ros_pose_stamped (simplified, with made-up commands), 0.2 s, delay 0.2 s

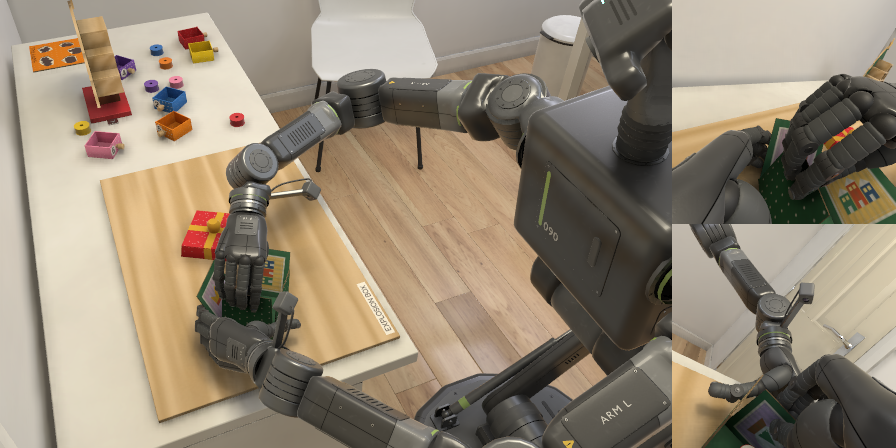R 535 -177 880, 25 43 -86, 27 83 49, 0, tips 15 40 124, 21 54 125, 4 51 124, -12 48 121, -28 50 109. L 543 -183 841, -39 -74 -54, -88 48 -2, 96, tips 15 35 107, 21 -121 114, 4 -108 124, -12 -108 121, -28 -107 101. Base. Camera 656 468 1664, -28 -67 -69, -93 37 1
right_pose: {position: {x: 0.5350, y: -0.1773, z: 0.8804}, orientation: {x: 0.165, y: 0.951, z: 0.243, w: 0.092}}
right_gripper: {position: 0.0000}
right_thumb: {thumb_x: 0.0151, thumb_y: 0.0400, thumb_z: 0.1238}
right_index: {index_x: 0.0212, index_y: 0.0540, index_z: 0.1252}
right_middle: {middle_x: 0.0038, middle_y: 0.0510, middle_z: 0.1241}
right_ring: {ring_x: -0.0120, ring_y: 0.0476, ring_z: 0.1214}
right_little: {little_x: -0.0277, little_y: 0.0501, little_z: 0.1092}
left_pose: {position: {x: 0.5431, y: -0.1828, z: 0.8410}, orientation: {x: 0.446, y: -0.756, z: 0.251, w: 0.407}}
left_gripper: {position: 0.0960}
left_thumb: {thumb_x: 0.0152, thumb_y: 0.0346, thumb_z: 0.1073}
left_index: {index_x: 0.0205, index_y: -0.1211, index_z: 0.1145}
left_middle: {middle_x: 0.0041, middle_y: -0.1085, middle_z: 0.1235}
left_ring: {ring_x: -0.0122, ring_y: -0.1084, ring_z: 0.1207}
left_little: {little_x: -0.0281, little_y: -0.1067, little_z: 0.1007}
base: {forward: 0.0000, left: 0.0000, turn_left: 0.000}

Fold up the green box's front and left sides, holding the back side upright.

right_pose: {position: {x: 0.5348, y: -0.1761, z: 0.8777}, orientation: {x: 0.164, y: 0.952, z: 0.242, w: 0.088}}
right_thumb: {thumb_x: 0.0135, thumb_y: 0.0464, thumb_z: 0.1217}
right_index: {index_x: 0.0207, index_y: 0.0480, index_z: 0.1231}
right_middle: {middle_x: 0.0040, middle_y: 0.0487, middle_z: 0.1230}
right_ring: {ring_x: -0.0116, ring_y: 0.0455, ring_z: 0.1205}
right_little: {little_x: -0.0271, little_y: 0.0504, little_z: 0.1088}
left_pose: {position: {x: 0.5427, y: -0.1816, z: 0.8431}, orientation: {x: 0.422, y: -0.749, z: 0.272, w: 0.433}}
left_thumb: {thumb_x: 0.0153, thumb_y: 0.0303, thumb_z: 0.1114}
left_index: {index_x: 0.0205, index_y: -0.1149, index_z: 0.1187}
left_middle: {middle_x: 0.0041, middle_y: -0.1104, middle_z: 0.1222}
left_ring: {ring_x: -0.0122, ring_y: -0.1099, ring_z: 0.1202}
left_little: {little_x: -0.0280, little_y: -0.1076, little_z: 0.1004}
base: {forward: 0.0001, left: 0.0000, turn_left: 0.000}
